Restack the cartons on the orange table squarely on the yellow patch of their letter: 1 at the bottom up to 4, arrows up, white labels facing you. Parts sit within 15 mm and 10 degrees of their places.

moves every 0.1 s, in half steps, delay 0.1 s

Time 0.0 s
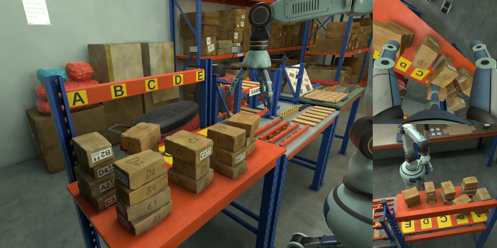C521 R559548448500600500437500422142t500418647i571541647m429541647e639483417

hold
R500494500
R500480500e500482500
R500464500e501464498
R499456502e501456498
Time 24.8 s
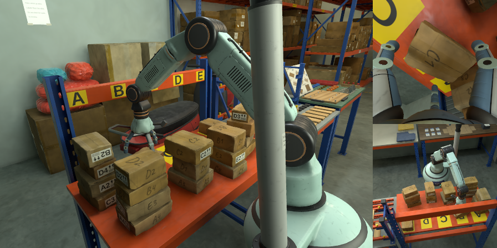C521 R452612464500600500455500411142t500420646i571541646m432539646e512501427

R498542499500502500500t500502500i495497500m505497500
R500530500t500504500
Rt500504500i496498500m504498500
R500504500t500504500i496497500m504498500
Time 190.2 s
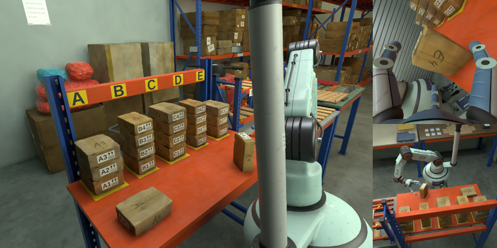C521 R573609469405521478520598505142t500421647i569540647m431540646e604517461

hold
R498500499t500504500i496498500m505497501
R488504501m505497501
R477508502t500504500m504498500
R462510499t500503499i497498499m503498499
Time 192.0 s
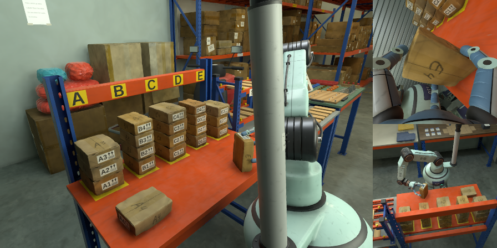C521 R562612468405521478520598505112t500435647i554530647m443532647e598518464

Rt500512501
Rm515492501
R500498500i485492500
R499488506501496498500
R496474513501492494500
R492456530504482487500
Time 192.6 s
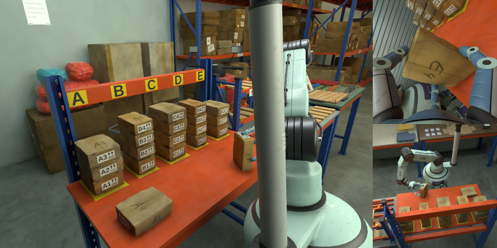C521 R561609469406523475522597506111t500436647i553531647m443533647e595515463

R488440546508470479500
R484428564512458472500
R479422579517450466500
R475422586524444465500
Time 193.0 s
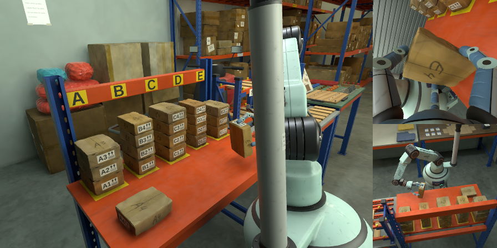C521 R559595481424544452538590524111t500436647i553531647m443533647e580504459

R474422588528442467500
R475422586530444470500
R473424585535444475500
R474426583538442478500
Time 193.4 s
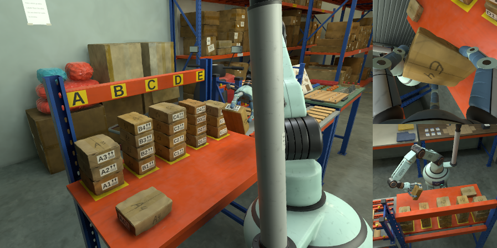C521 R554579500462571441538570560111t500436647i553531647m443533647e566502458

R474428583538442481500i485490500m515491501
R475442581540442486500
R478460581542442492500
R478478581545442495500
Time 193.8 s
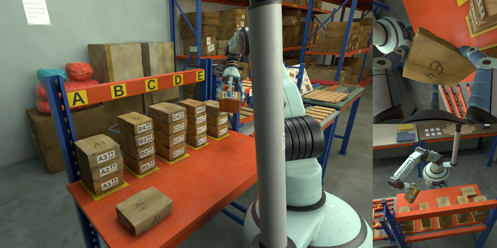C521 R549566518495590457511543589111t500435647i553530647m443532647e557505459

R479496579545442500500
R481512580544442506500
R482522581544442511500
R483526579543442517500
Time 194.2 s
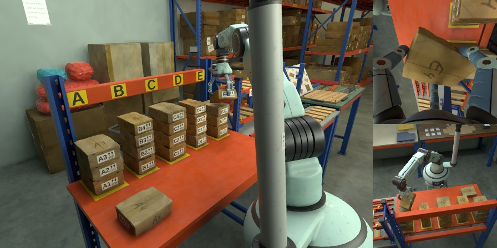C521 R545568537504599489469512594111t500435647i553530647m443532647e553504458

R485528575539444520500
R490536564533452519500
R494544553525462517500
R497544534516476512500
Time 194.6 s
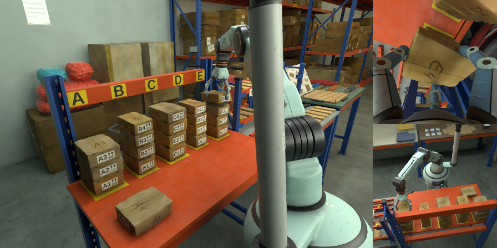C521 R541575551490599512437484576111t500435647i553530647m443532647e554504458

R500540518510488507500
R501528507504494504500
R502520501
R502518501
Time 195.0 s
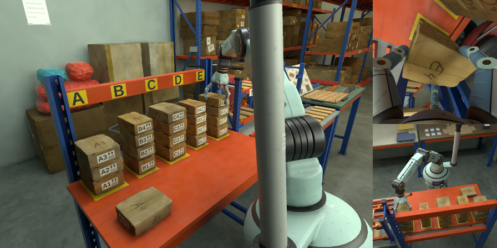C521 R540579554486598515433479571111t500436647i553530647m444532647e555505459

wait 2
Rt500508501i489492501m511494502
R502512501t500503500i496497500m504498500
R502500501t500499500i501501500m499500500
R501482498t500497500i502502500m497501500
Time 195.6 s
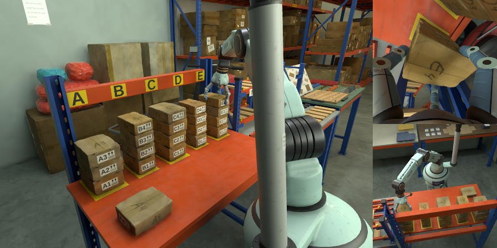C521 R540579554486598515433479571113t500435647i555531646m443532647e555505459

R497458492499504502500t500495500i504503500m496503500
R490440479500506500500t500485500i516510500m486509500
R478442455498512499500t500477495i523514494m479513493
R466454434498520499500t500483495i518510494m485509494
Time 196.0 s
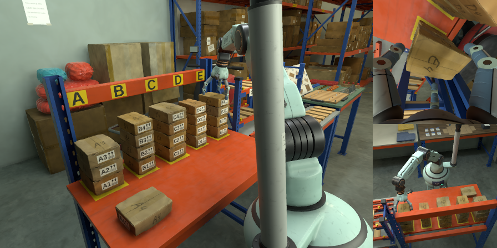C521 R538568549487598515437480575142t500419646i570540646m428541646e554499454

R454472412496526498500t500489495i509505495
R445490395495530497500i503502498
R442500388495532497500
R440502387495532497500t500501500
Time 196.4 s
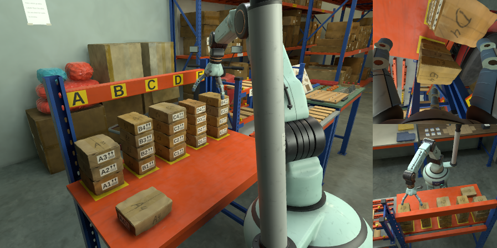C521 R527565527492598516455482587142t500408641i579545641m421545641e550486435

R442502388495532497500t500501500
R442502388494534499500
R440500387496534500500
R440502387494532499500
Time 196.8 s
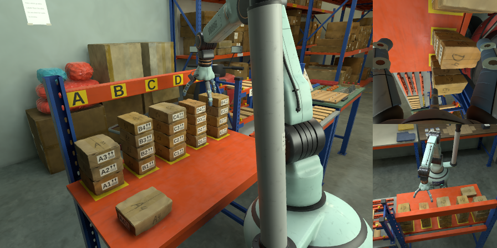C521 R514565502497599515478485596142t500409641i579546641m421545641e550478417

R440502387494532499500
R441502390493534501500
R440502387493534501500
R440502387493532501500
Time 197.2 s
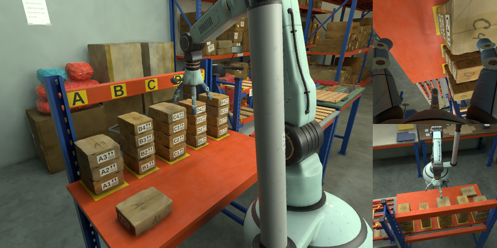C521 R502566477500599512503488599142t500409641i579546641m421545641e552475406

R440506387495532502500
R440510387495534502500
R441520390495532502500
R442532395492532503500
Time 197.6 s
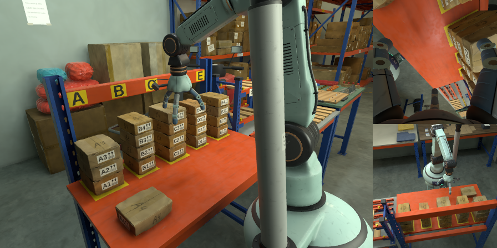C521 R489568452502600509527491596142t500409641i579546641m421545641e554474402

R444546401494530504500
R447560404495528502500
R450572408495526502500
R452580412494526504500
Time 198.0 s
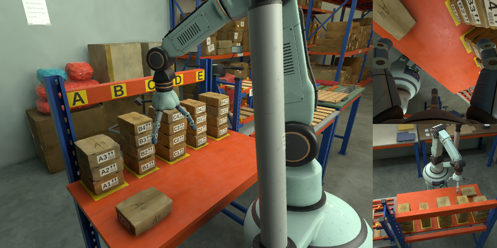C521 R479581431503600505547494588142t500409641i579546641m421545641e547475403

R453584414496526504500
R453584414496526503500
R451584413495526502500
R453584414496524504500
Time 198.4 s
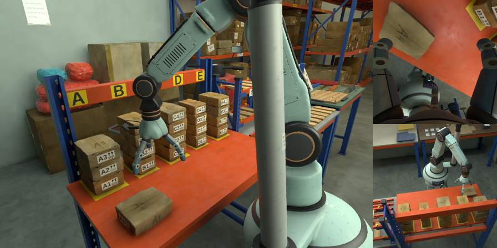C521 R469599412502600503564497577142t500409641i579546641m421545641e533480403

R458576423496522504500
R466564434496520503500
R474546454496514503500
R483530471498508504500
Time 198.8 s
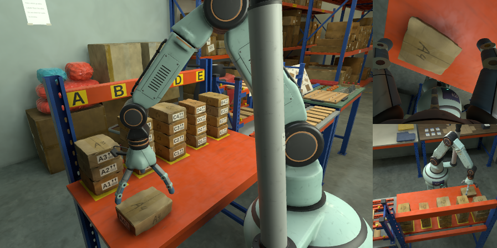C521 R462612397501600501574499567142t500409641i579546641m421545641e519486400

R491514487499504502500
hold
hold
hold
R502512496500498500500t500505503i496497503m505498503
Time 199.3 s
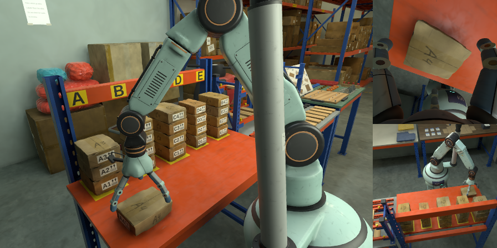C521 R460614396500600500575500566142t500409641i579546641m421545641e518487400

R503526495500494500500
R503540495500494500500t500505503i496498503m505498503
R502546496500496500500t500503502i496498503m504498503
R501540498t500503502i496498503
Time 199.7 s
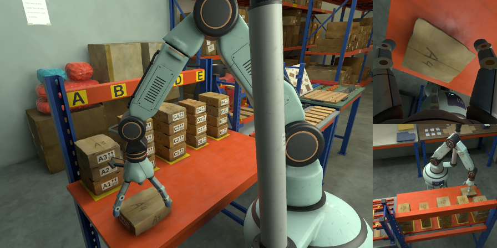C521 R461621395500600500573500568142t500414644i575543644m426543644e513490399

R502530501t500503501i495497502m504497502
R502516501t500504501i494496501m505497501
Rt500504501i498499501
Rt500503501i501501500m505497500
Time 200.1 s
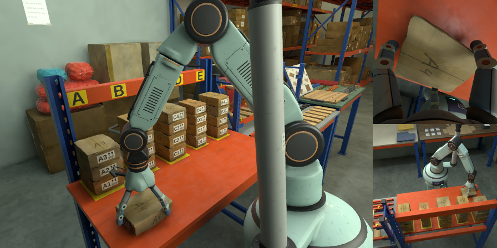C521 R461626395500600500573500569142t500418646i569540646m431540647e510492400

Rt500503500m504497500
Rt500505500m504498500
Rm499500500
Rt500504500m499501500
Rt500500501m502499500
Rt500502501i494497502m508496502
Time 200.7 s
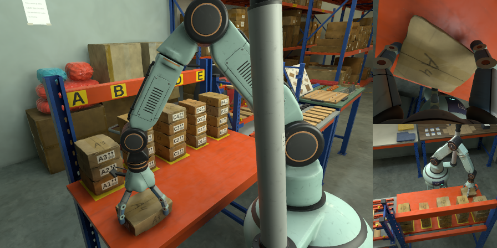C521 R461626395500600500573500569139t500424647i571541646m435538646e510492400

Rt500506502i489494504m512493503
Rt500509502i487492505m514492503
Ri489494504
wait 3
R499488502500498500500
R496470504500494500500
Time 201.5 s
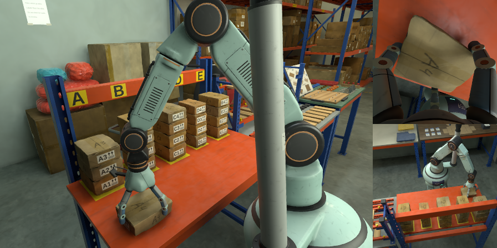C521 R461625395500600500572500569134t500426648i568539648m437536647e511492400

R488444510500490500500
R482422518500484500500
R475404523500478500500
R470394530500472500500
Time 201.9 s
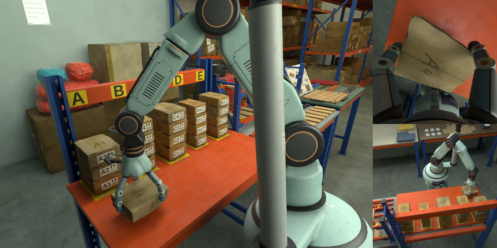C521 R457609398500600500563500577134t500426648i568539648m437536647e519486400

R469390531500470500500
R465390534500468500500
R462398537500464500500
R454410542500458500500
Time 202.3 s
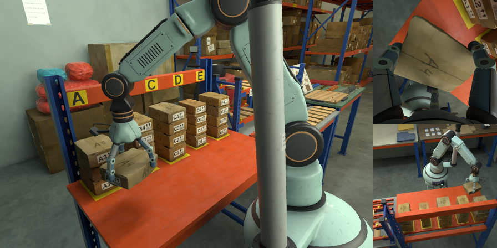C521 R450586405500600500542500591134t500426648i568539648m437536647e526483402

R445430553500448500500
R435450564501438498500
R423472574503428499500
R417488577502422501500
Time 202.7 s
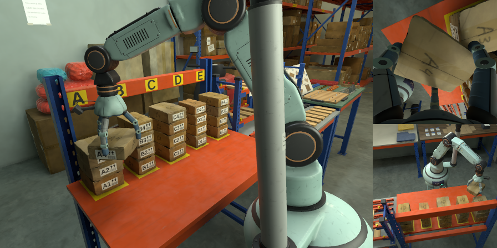C521 R436574419500600500497500600134t500426648i568539648m437536647e517488405

R418496580500420500500
R421502577499422502500i491495503m512492502
R432512565501434503500
R448520550501450503500
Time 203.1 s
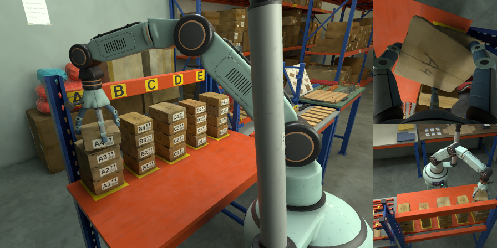C521 R419574435501600499444501583134t500426648i568539648m437536647e501504412

R467524530502470501500
R483526516502484501500
R495518506
R499510502
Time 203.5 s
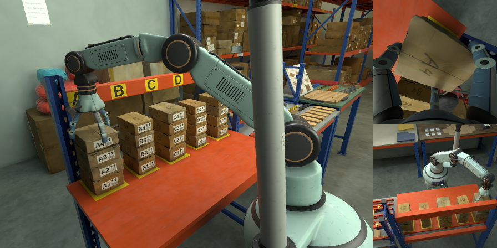C521 R414580439500600500432500573134t500426648i568539647m437535647e496511414

hold
R499504497500500500500
hold
R500502500
Rt500506501i494496502m509494502
Rt500502501i498499501m503498501
R500498500t500499500i501501500m499501500
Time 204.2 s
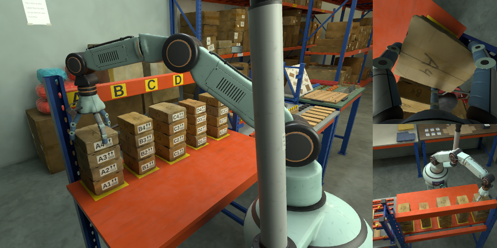C521 R414580439500600500432500573135t500425647i569539647m436536647e497511414

R501486498t500497500i502502499m497502500
R503470499t500495500i504502498m496502500
R513452502500496500500t500491498i507504495m490506498
R528442503500490500500i504503497m493505498
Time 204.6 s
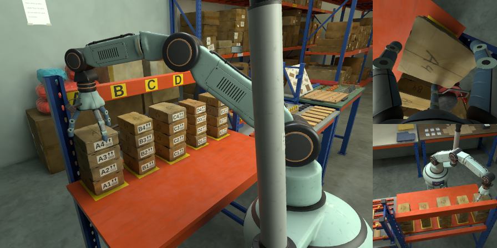C521 R415574439500600500431500572142t500419647i573542645m430539646e498509414

R551440505500482500500t500496498i500501500
R574446508500474500500
R598458510500468500500
R613470511498462499500
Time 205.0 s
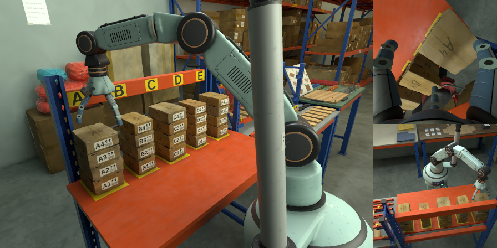C521 R431563441499600500419499558142t500415645i574543645m426542645e513494413

R620476510499460497500
R622478511501458498500
R620478510501458498500
R621476513499458497500
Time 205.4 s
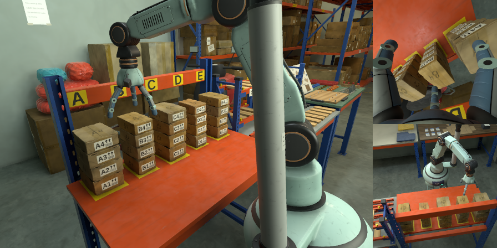C521 R457558444499600500405499530142t500415645i573543645m426542645e535480409

R619478512499460497500
R617478511499460497500
R617478511501460498500
R615482512501462498500
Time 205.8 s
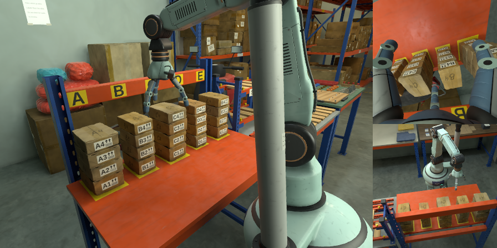C521 R483553446499600500400499499142t500415645i573543645m426542645e555473401

R598490510499466497500
R576498509499474497500
R548506506499482497500
R527508504501490498500
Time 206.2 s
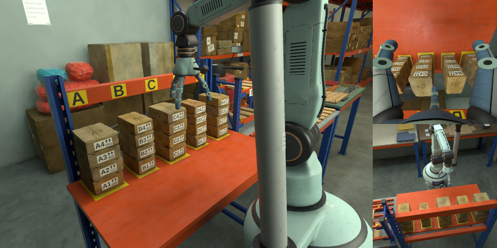C521 R500553448499600500402499479142t500415645i573543645m426542645e565472394

R512506504
hold
hold
hold
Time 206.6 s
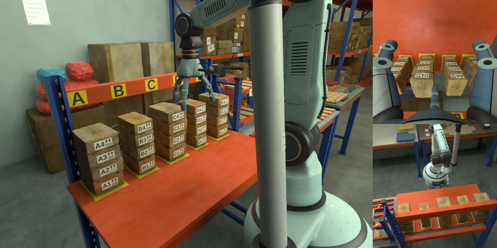C521 R502553448499600500403499477142t500415645i573543645m426542645e565472393

hold
hold
hold
hold
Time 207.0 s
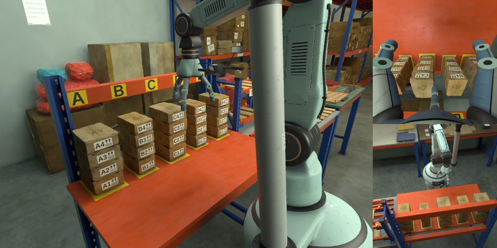C521 R502553448500600500403500477142t500415645i573543645m426542645e565472393

hold
hold
hold
hold
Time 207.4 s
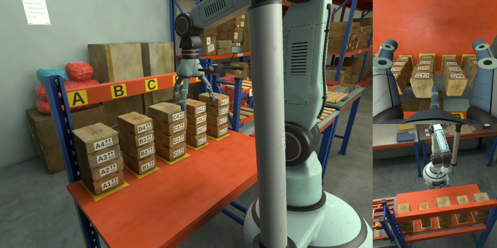C521 R502553448500600500403500477142t500415645i573543645m426542645e565472393

done
